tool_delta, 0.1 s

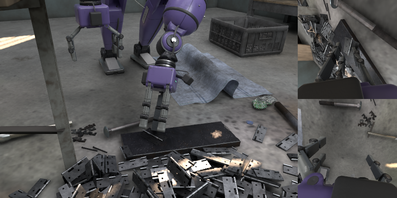R -172 249 755, 0 100 0, -92 0 -40, 128. L 16 395 585, -19 79 -59, 23 62 75, 30. Camera 452, 0 47 88, 100 0 0

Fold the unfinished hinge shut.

L500501502500500500500
